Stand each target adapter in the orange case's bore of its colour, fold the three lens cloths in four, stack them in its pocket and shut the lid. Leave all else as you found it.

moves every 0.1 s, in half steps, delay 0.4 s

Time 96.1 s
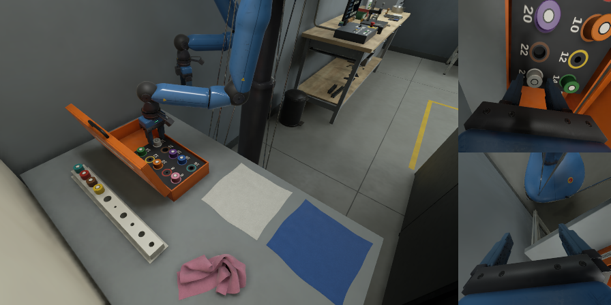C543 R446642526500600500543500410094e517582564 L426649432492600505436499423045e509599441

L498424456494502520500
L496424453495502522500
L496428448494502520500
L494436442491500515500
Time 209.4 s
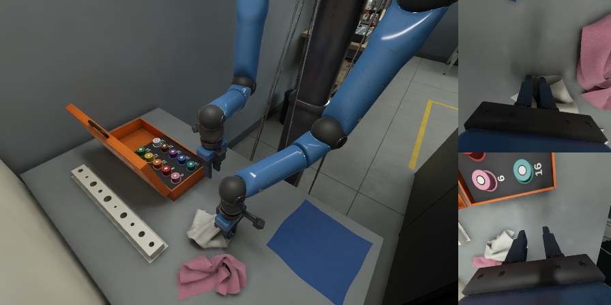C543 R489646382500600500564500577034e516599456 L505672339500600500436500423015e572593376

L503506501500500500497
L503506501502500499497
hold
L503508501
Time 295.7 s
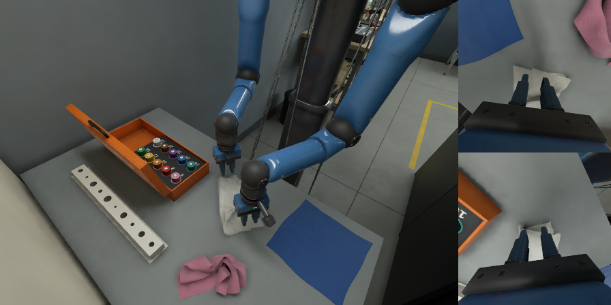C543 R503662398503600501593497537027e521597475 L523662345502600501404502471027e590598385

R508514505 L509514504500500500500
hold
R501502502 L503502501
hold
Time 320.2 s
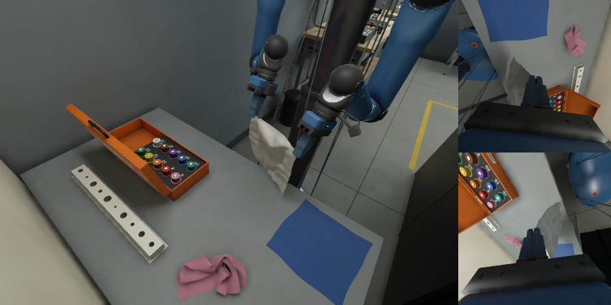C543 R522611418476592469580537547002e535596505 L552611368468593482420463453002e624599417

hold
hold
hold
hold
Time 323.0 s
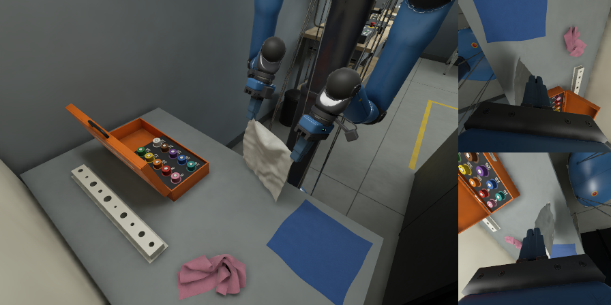C543 R521611417477592470581536547002e535596505 L550611367469593482419464453002e624599417

hold
hold
hold
hold
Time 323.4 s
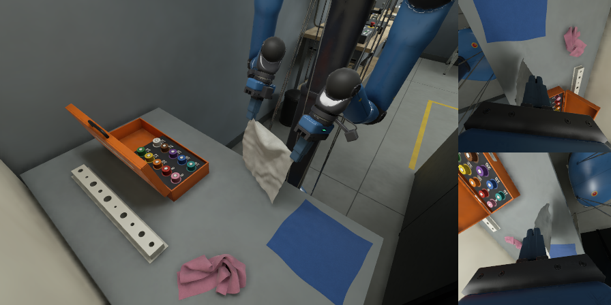C543 R521611417477592470581536547002e535596505 L550611367469593482419464453002e624599417

hold
hold
hold
hold
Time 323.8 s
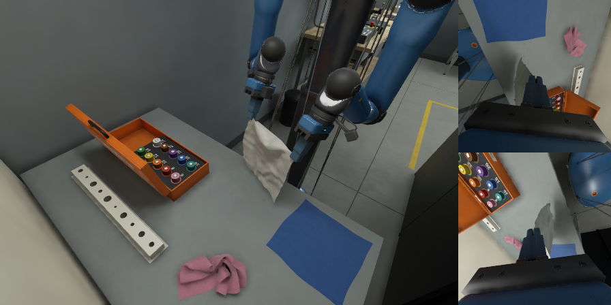C543 R521611417477592470581536547002e535596505 L550611367469593482419464453002e624599417

hold
hold
hold
hold
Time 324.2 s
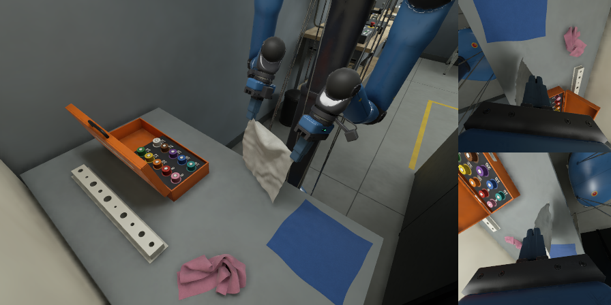C543 R521611417477592470581536547002e535596505 L550611367469593482419464453002e624599417

hold
hold
R500500500 L500500500
R499502498 L502504499
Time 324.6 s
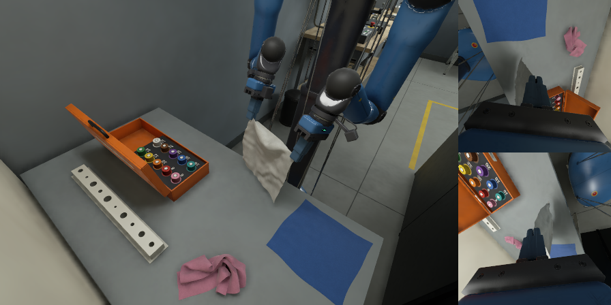C543 R521611417477592470581536547002e535596505 L550611367469593482419464453002e624599417

R500506496500498500500 L503508498500498500500
R499510491 L504510495500496500500
R498512489502496499500 L505514492502494499500
R497516488503494501500 L506518491501494497500
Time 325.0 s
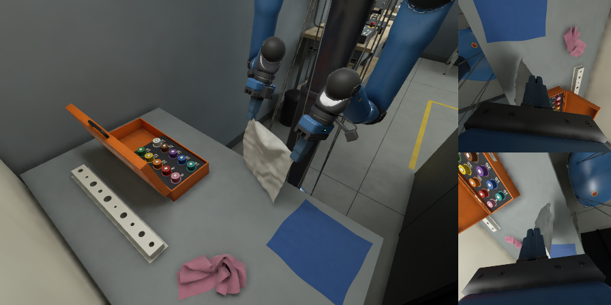C543 R521611417477592470581536547002e535596504 L550611367469593482419464453002e624599417

R495520484503494501500 L505522490501494497500
R494520483504496500500 L503522489501494497500
R489520483504496500500 L494520487501496497500
R485520484504498500500 L486518485501498497500
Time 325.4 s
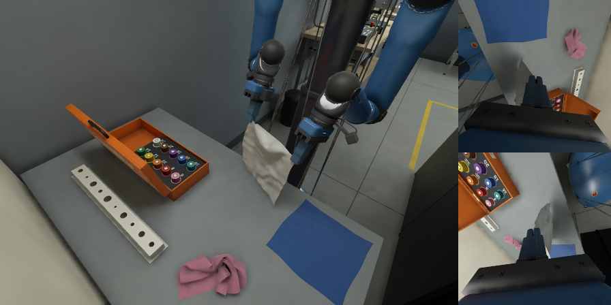C543 R521614415478593470580535549002e535596503 L551614365470594482421465450002e625598418

R479518482504500500500 L480516484
R475514483506502498500 L475514483503500498500
R475512483 L474512481503500498500
R475512483504500500500 L475510483501500497500
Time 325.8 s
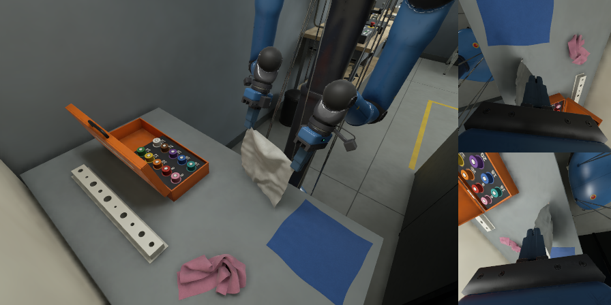C543 R519619411479594472578533553002e536597499 L551619363473594481422467447002e624599417

R472508482504500500500 L475508483501500497500
R472506482504502500500 L472506482
R474506481504502500500 L472506482502500499500
R474506481503500501500 L475506483502500499500
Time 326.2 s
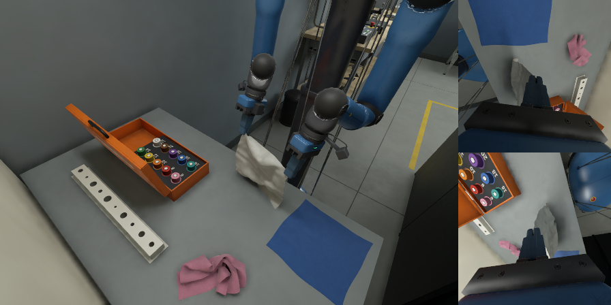C543 R514622407480595476579531554002e537598493 L546622359475595483421470446002e618599412

R475508483503500501500 L475508483501500497500
R473510484504500500500 L475512483501498497500
R475514483 L476514484502498499500
R476518484503502501500 L476516484502500499500
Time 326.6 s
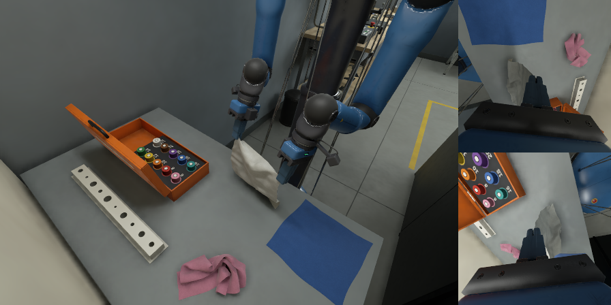C543 R507624403480596480579528554002e536599486 L540624355476596484421471446002e612599408

R479518485503502501500 L479518485
R479518485 L479520485502500499500
R477520486502500499500 L479520485
R476520484503500498500 L479518485501500497500
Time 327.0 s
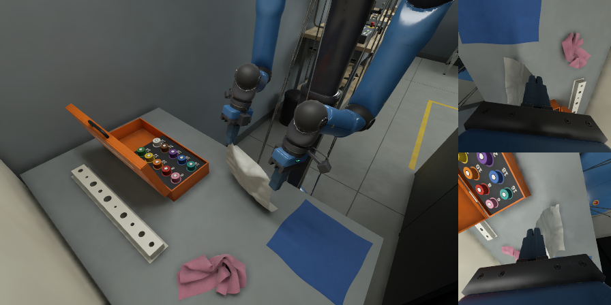C543 R502627399480596482579527555002e535599481 L534627351478596485421473445002e607598404

R479520485 L477518486
R479518485503500501500 L477518486502500499500
R479518485503500501500 L479520485502500499500
R479520485502500499500 L479520485
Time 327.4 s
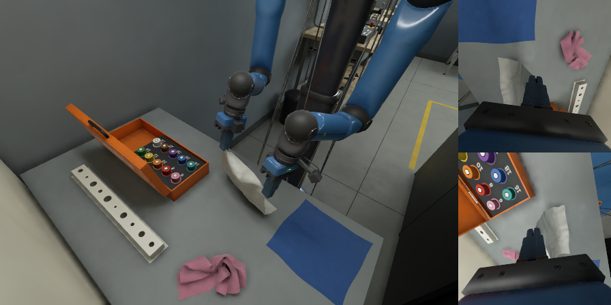C543 R497631396481597484580525555002e533599476 L529631348479597486420475445002e603597401

R479520485502500499500 L479518485501500497500
R477520486502500499500 L479518485
R477520486502500499500 L479520485502500499500
R479520485502500499500 L479520485502500499500
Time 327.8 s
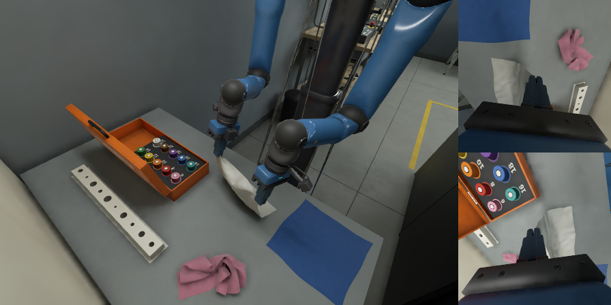C543 R491636392481597487580523555002e531598472 L524637344481597487420477445002e598595398

R479520485502500499500 L479520485
R479520485501500497500 L479518485502500499500
R479520485501500497500 L480520487501500497500
R479520485 L479520485501500497500
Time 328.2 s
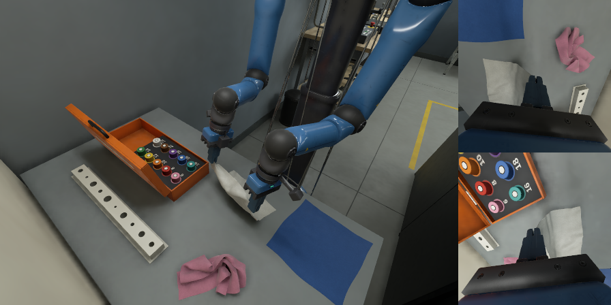C543 R487640389482598488580522555002e529598467 L519641341482598488419479445002e593593394

R480518487502500499500 L480518487
R481516488 L481516488502500499500
R484516489501500497500 L484514489
R486512490 L487512491
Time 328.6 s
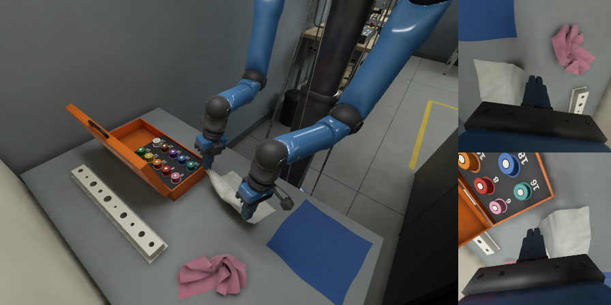C543 R482645386484598489581520555002e526597463 L515645338484598489419481445002e588591390

R489510493502500499500 L490510492
R491506494 L492508495502500499500
R495504496 L495504496
R497504499 L496502498
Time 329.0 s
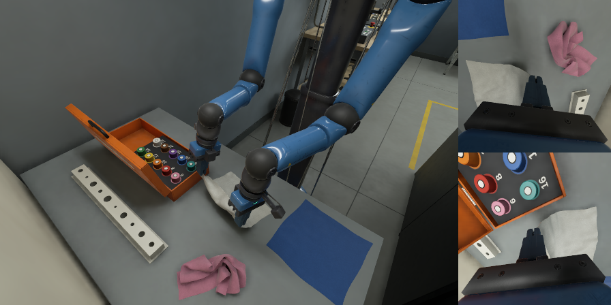C543 R477649383486598490581518556002e523595459 L510649335485598490419482445002e584588387

hold
hold
L500498500
hold
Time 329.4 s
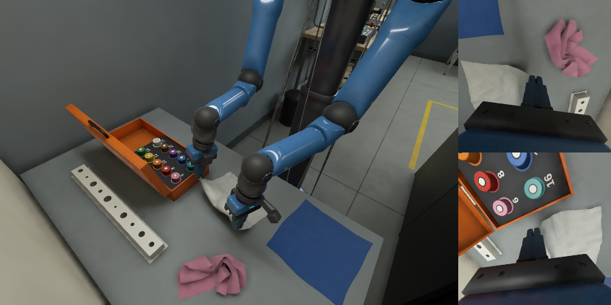C543 R476651381486598490581517556002e522595458 L509651334486599491418483445002e582587386

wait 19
R501500502 L504500502
R505502504 L506502506498498501500
R511504510497498502500 L511506510497498502500
R516506514496496505500 L517506515497498502500
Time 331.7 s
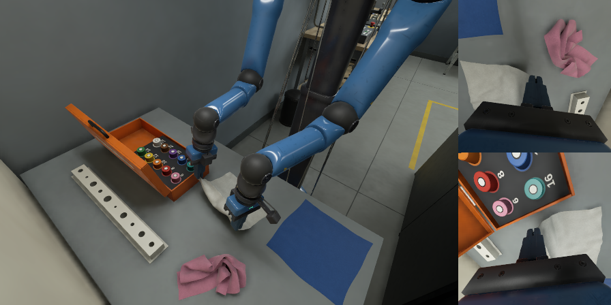C543 R476651382486598490581517556002e522595458 L509651334485599491419483445002e582587386

R517508515496496505500 L522506519496496505500
R519510519496496505500 L524508520496496505500
R521512518495496508500 L524510520496496505500
R520514516494496509500 L523512518495496508500
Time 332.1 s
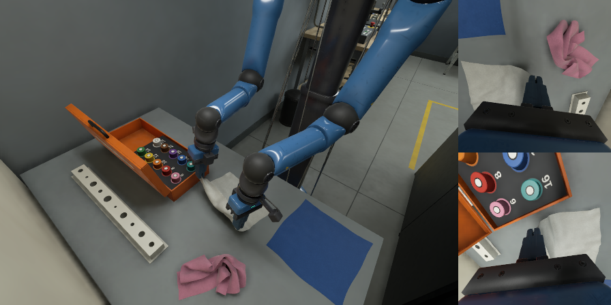C543 R478652383484598489580520556002e524596461 L511652336484598489419481444002e585589389

R517516515494496509500 L523514518494496509500
R518516514494498509500 L522516519494496509500
R518516514494498509500 L521516518494498509500
R518516514494498509500 L521516518494498509500
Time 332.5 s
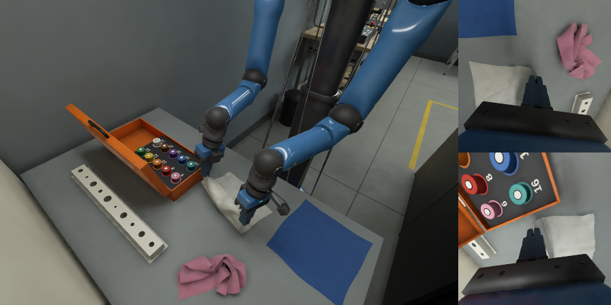C543 R483655388479596484577527558002e529598468 L517655341479597484423474442002e593594395

R518516514491496508500 L521516518494498509500
R518516517492496510500 L522516517494498509500
R517516515492498510500 L522516517492498510500
R517516513492500510500 L521518518492498510500
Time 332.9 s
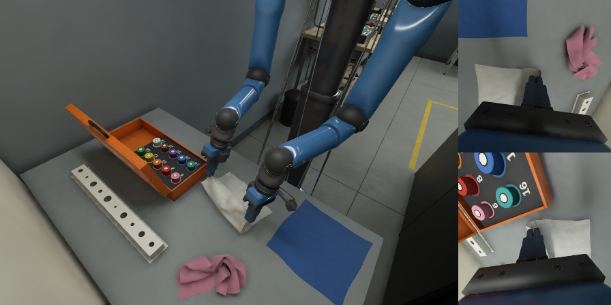C543 R486658390473594479574534558002e533599476 L521658344474594480425467442002e602597401

R517518513492500510500 L520518516492498510500
R518518514492498510500 L520518516490500511500
R516518514492500510500 L518518514490500511500
R516518514494500509500 L518520514492500510500
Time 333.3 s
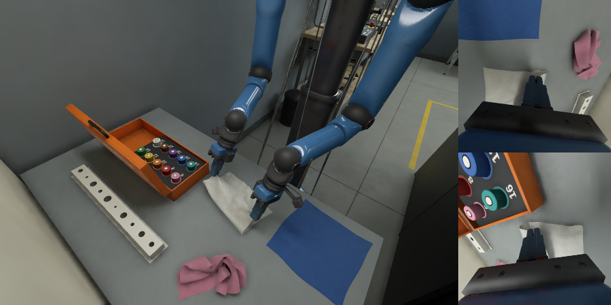C543 R490662394466590473570544556002e536599484 L526662348467591473429458443002e610598407

R516516514494500506500 L517518515494500509500
R514512510496500505500 L516516514495500508500
R510510508498500504500 L510510508496500505500
R506506506 L505506504
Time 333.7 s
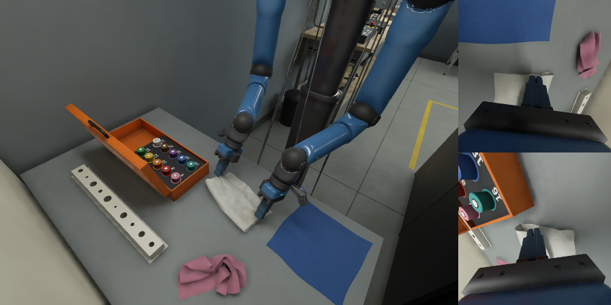C543 R494666397460586468567551554002e537598491 L530666351461587468433450446002e618599412

R504502502498500501500 L504504502
hold
hold
hold
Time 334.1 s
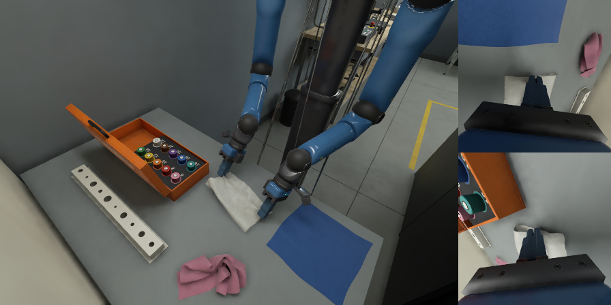C543 R496668399458584466566554553002e538598493 L532668353458584466435446447002e622599415

hold
R501500502 L501498502
R505500504 L505498504
R509500506 L507500507
R510500508 L510500508
R510500508 L510500508
R509500506 L510500508
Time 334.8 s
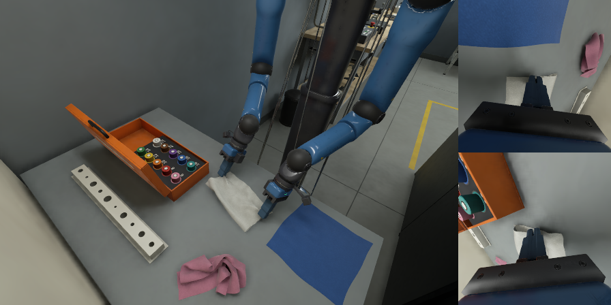C543 R496668399458584466565554553002e538598494 L533668353458584466435446447002e623599415

R506500506 L507500507499500503500
R505500504 L505500504
R505500504500500500519 L504500502500500500519
hold
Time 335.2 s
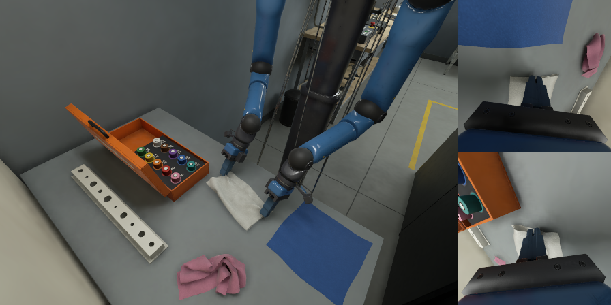C543 R499669400458584466565554553002e538597496 L535668355458584466435446447002e625598417

R500498500 L500498500
hold
R500498500 L500498500
R502494503 L502494503
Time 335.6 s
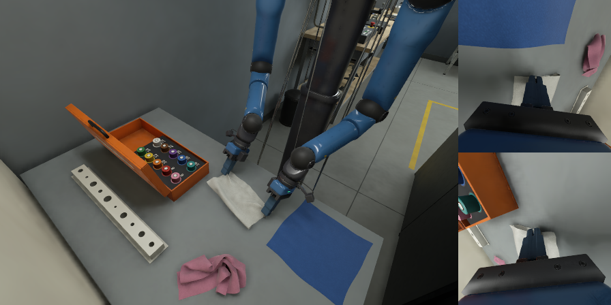C543 R500669401458584466565554553002e538597497 L536669356458584466435445447002e626598417

R506488506 L506488506
R509482506 L509480506
R513476509 L513476509
R515468512 L514468510
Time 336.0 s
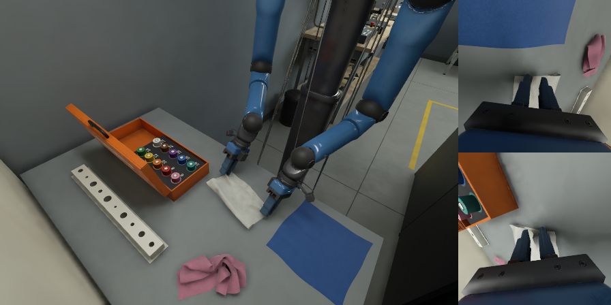C543 R500668401458584466565554553021e538597497 L536668356458584466435445447021e627598418

R515464512 L515464512
R514464510 L515464512
R513468509 L512468511
R510474508 L510476508
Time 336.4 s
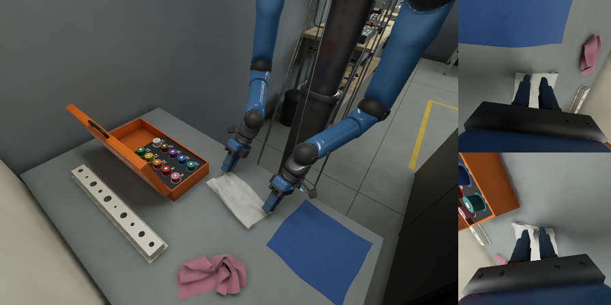C543 R502664403458584466565554553021e537597501 L538663358458584466435445447021e630598420

R506482506 L505482504
R504490502 L504490502
hold
hold
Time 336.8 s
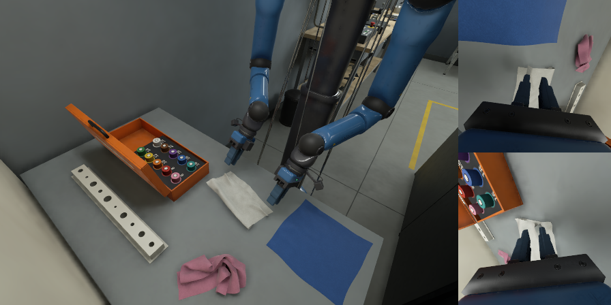C543 R505656405458584466565554553021e537596504 L541656360457584466435445447021e634597422

hold
R498500497502496499500 L498500501502498499500
R496500493503492498500 L499500503502492499500
R494500487506486498500 L500500504505486497500
R493498481508480497503 L502500506510480496503
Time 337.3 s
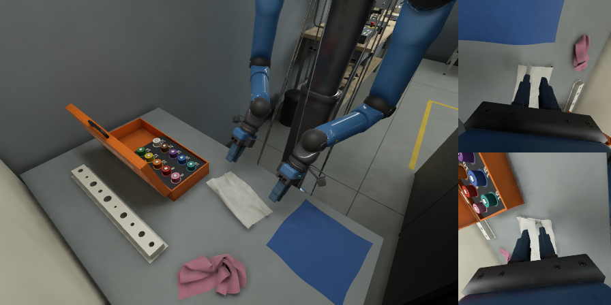C543 R505654406458584466565554553021e537596505 L542654361458584466435445447021e635597422

R492498476510474496500 L502500506510474496500
R491500475511472495505 L502500506510472494504
R490500473512470493500 L501502509512470493500
R490498473512470493500 L502502511513470494500
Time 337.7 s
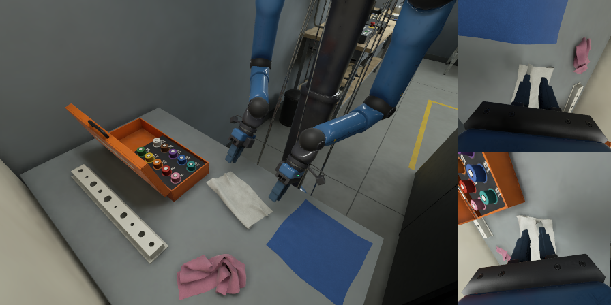C543 R505654404462586465561552560021e538596502 L542654362462586465438448441021e633597421

R490498473513470494500 L502500511513470494500
R490498473511470495503 L502500511513470494503
R490498473511470495500 L501500509511472495500
R491498475513470494500 L502502511512472493500
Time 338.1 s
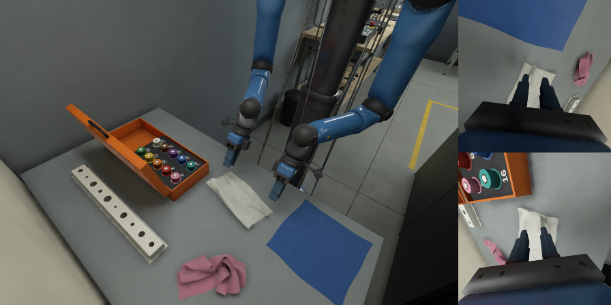C543 R502654398473590466549543576026e539598494 L542655363473590465451456424025e630598418

R490498476513470494500 L502500511512470493500
R490500476513470494503 L502500511511470495503
R490500476510470494500 L500500512513470494500
R491498475510470494500 L499502513513470494500
